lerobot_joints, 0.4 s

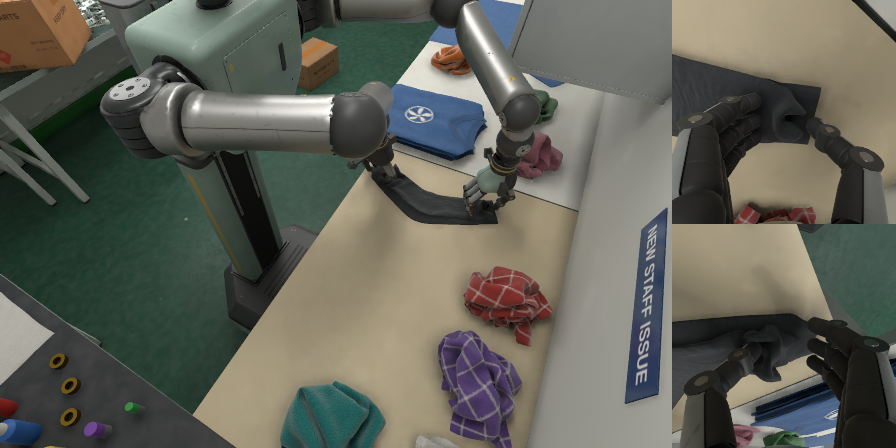R joints 95 -15 -115 101 -49 -7 51, 326 206 811, 2 28 -96, -89 44 11, 48, tips 0 -33 145, 23 32 147, 0 32 146, -23 32 147. L joints 95 22 -123 69 -63 15 -14, 632 213 809, 0 1 -100, 89 46 0, 48, tips 0 33 145, 23 -32 146, 0 -32 146, -23 -32 147. Torso joints 706. Base. Camera 608 -506 1592, -32 49 -81, 87 49 -4
{"right_j1.pos": 95.4, "right_j2.pos": -14.7, "right_j3.pos": -115.2, "right_j4.pos": 100.6, "right_j5.pos": -48.5, "right_j6.pos": -7.3, "right_j7.pos": 50.7, "right_grip.pos": 38, "right_thumb_x.pos": 0.0, "right_thumb_y.pos": -33.2, "right_thumb_z.pos": 144.7, "right_index_x.pos": 23.0, "right_index_y.pos": 32.1, "right_index_z.pos": 146.8, "right_middle_x.pos": 0.0, "right_middle_y.pos": 32.2, "right_middle_z.pos": 146.4, "right_ring_x.pos": -23.0, "right_ring_y.pos": 31.8, "right_ring_z.pos": 146.9, "left_j1.pos": 95.5, "left_j2.pos": 22.2, "left_j3.pos": -122.8, "left_j4.pos": 69.1, "left_j5.pos": -63.0, "left_j6.pos": 15.1, "left_j7.pos": -13.7, "left_grip.pos": 38, "left_thumb_x.pos": 0.0, "left_thumb_y.pos": 33.3, "left_thumb_z.pos": 144.8, "left_index_x.pos": 23.0, "left_index_y.pos": -31.9, "left_index_z.pos": 146.3, "left_middle_x.pos": 0.0, "left_middle_y.pos": -32.2, "left_middle_z.pos": 146.5, "left_ring_x.pos": -23.0, "left_ring_y.pos": -31.9, "left_ring_z.pos": 146.7, "t1.pos": 706.2, "forward.pos": 0.0, "left.pos": 0.0, "turn_left.pos": 0.0}

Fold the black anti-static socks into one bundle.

{"right_j1.pos": 96.1, "right_j2.pos": -14.5, "right_j3.pos": -114.3, "right_j4.pos": 101.5, "right_j5.pos": -49.2, "right_j6.pos": -7.1, "right_j7.pos": 51.5, "right_grip.pos": 39, "right_thumb_x.pos": 0.0, "right_thumb_y.pos": -34.2, "right_thumb_z.pos": 144.8, "right_index_x.pos": 23.0, "right_index_y.pos": 32.9, "right_index_z.pos": 146.8, "right_middle_x.pos": 0.0, "right_middle_y.pos": 33.0, "right_middle_z.pos": 146.4, "right_ring_x.pos": -23.0, "right_ring_y.pos": 32.2, "right_ring_z.pos": 146.9, "left_j1.pos": 96.0, "left_j2.pos": 22.1, "left_j3.pos": -122.8, "left_j4.pos": 68.5, "left_j5.pos": -63.5, "left_j6.pos": 15.7, "left_j7.pos": -14.3, "left_grip.pos": 39, "left_thumb_x.pos": 0.0, "left_thumb_y.pos": 34.5, "left_thumb_z.pos": 144.8, "left_index_x.pos": 23.0, "left_index_y.pos": -32.4, "left_index_z.pos": 146.2, "left_middle_x.pos": 0.0, "left_middle_y.pos": -33.0, "left_middle_z.pos": 146.5, "left_ring_x.pos": -23.0, "left_ring_y.pos": -32.4, "left_ring_z.pos": 146.7, "t1.pos": 706.2, "forward.pos": 0.0, "left.pos": 0.0, "turn_left.pos": 0.0}
